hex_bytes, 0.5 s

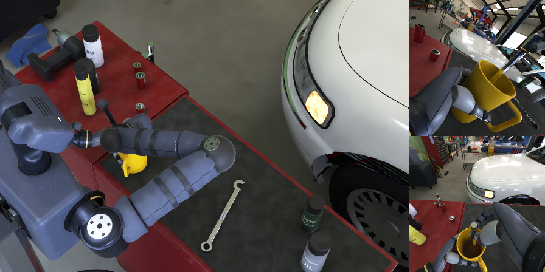R -203 1567 1108, -28 82 49, 86 -1 50, 4, tips 15 33 124, 16 60 125, 6 45 63, -10 43 56, -22 42 51. L -219 1721 1115, 80 30 -52, -55 1 -83, 95, tips 15 11 123, 20 -103 125, 4 -96 126, -13 -96 123, -27 -93 108. Camera 1791, 1 83 56, 100 -1 0

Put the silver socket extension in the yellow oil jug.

63E805A767FC81F7F9FFF8008008008008008008008008008008008008008008008008008008008008002A4800800800800800800800800800800800800800800800
